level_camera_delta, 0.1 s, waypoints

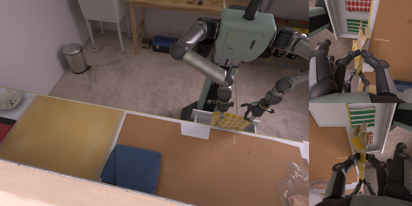R 430 1003 682, 22 97 4, 22 -9 97, 0, tips 0 -7 146, 23 89 140, 0 9 148, -23 78 145. L 568 987 649, -19 97 12, -22 8 -97, 0, tips 0 9 146, 23 -77 145, 0 -6 148, -23 -78 145. Base. Camera 1979, 0 79 61, 100 -1 0

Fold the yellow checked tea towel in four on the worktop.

R497503487499500501501t500526484i500500499m500461474 L497504486503499501500t500474484i500500500m500540472r500500500 B500500500
